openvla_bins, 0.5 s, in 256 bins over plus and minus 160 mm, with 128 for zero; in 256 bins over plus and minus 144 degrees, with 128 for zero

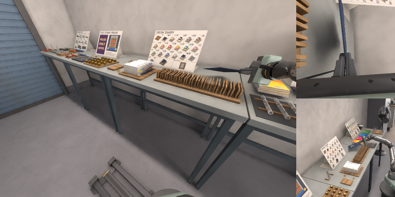R 478 -139 499, 4 -26 96, 15 -95 -26, 2. Base. Head -9 34. Camera 256, 0 -83 -56

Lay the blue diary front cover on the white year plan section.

128 127 128 129 128 128 0 128 128 128 128 128
